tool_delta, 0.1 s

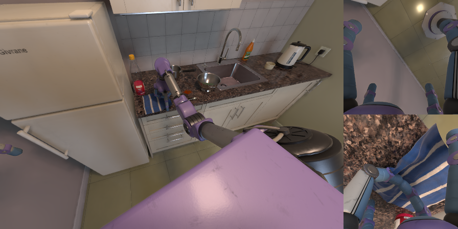R -61 586 689, -3 100 8, -97 -1 -25, 0, tips 0 -9 163, 121 0 176, -1 7 161, -116 0 177. L -563 328 87, 0 100 0, 87 0 50, 195, tips 0 110 179, 110 0 179, 0 -110 179, -110 0 179. Camera 617, 0 75 66, 100 0 0

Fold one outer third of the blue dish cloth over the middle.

R500504497t500516486i500500500m500479482r500500500 L500500500
